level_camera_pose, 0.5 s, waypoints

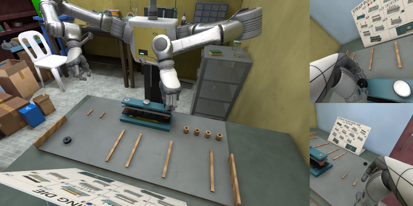R -329 365 645, 33 94 -9, -10 -6 -99, 16, tips 16 28 122, 17 74 124, 7 47 80, -11 44 71. L 57 392 478, 1 100 0, -33 0 94, 22, tips 16 -34 134, 26 -71 135, 7 -73 135, -11 -45 62. Base. Camera 517, 1 63 78, 100 -2 0
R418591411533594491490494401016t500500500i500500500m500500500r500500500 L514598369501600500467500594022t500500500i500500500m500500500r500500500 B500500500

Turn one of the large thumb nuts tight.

L515598370500600500559500581006t501487495i499506499m500507498r500499498
